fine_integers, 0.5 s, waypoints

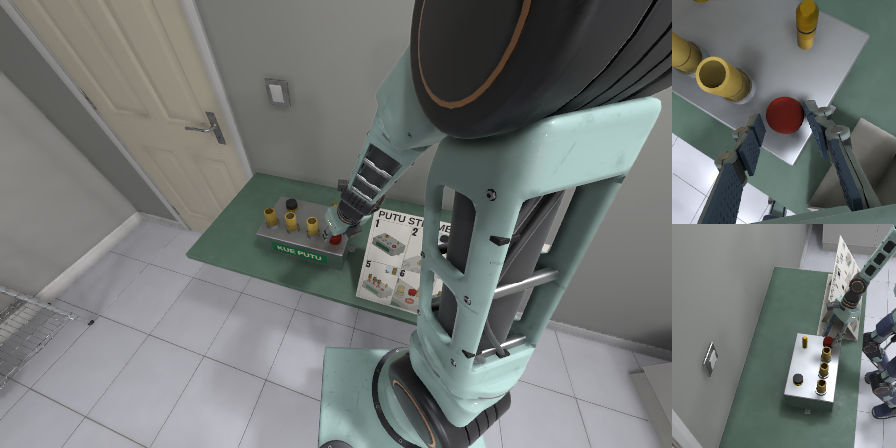R 430 156 147, 35 20 -91, 50 -87 0, 50. Camera -3 138 704, 65 3 -76, 4 -100 0
43017,15593,14683,-28746,-7683,-6093,4984

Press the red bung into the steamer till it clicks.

43623,15865,18796,-28774,-8565,-6251,5758
